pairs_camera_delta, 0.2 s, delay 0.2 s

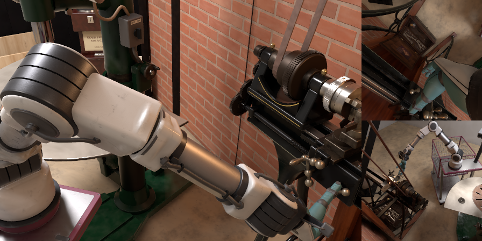R 309 181 762, 77 -31 55, -4 84 54, 94, tips 15 -8 124, 21 103 125, 4 99 126, -13 103 122. Camera 1568, 0 -83 -56

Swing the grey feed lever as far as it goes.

position x=-22 y=+6 z=-17 rotation rx=+0.0 ry=-0.2 rz=-0.1 grip=+2 thumb thumb_x=+0 thumb_y=-2 thumb_z=+0 index index_x=+0 index_y=+1 index_z=+0 middle middle_x=+0 middle_y=+6 middle_z=+0 ring ring_x=+0 ring_y=+2 ring_z=+0
